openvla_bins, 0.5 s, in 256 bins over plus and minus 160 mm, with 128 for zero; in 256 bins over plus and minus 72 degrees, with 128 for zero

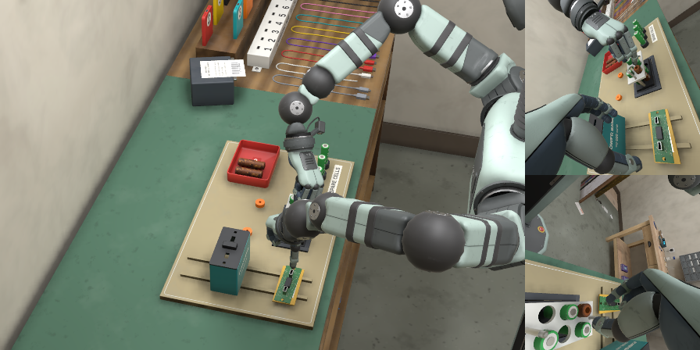R 85 59 1849, -25 81 53, 52 58 -63, 14, tips 12 21 104, 13 58 105, 5 36 62, -8 34 55. L 46 146 1703, -2 75 66, 37 62 -69, 60, tips 12 -3 105, 20 -75 105, 5 -76 105, -9 -34 55. Base. Camera 2236, 2 -75 -66

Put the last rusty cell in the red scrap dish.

128 129 129 128 128 128 45 128 128 128 128 128 128 128 128 128 128 128 128 128 128 128 128 128 128 190 128 128 128 128 128 128 128 128 128 128 128 128 128 128 128
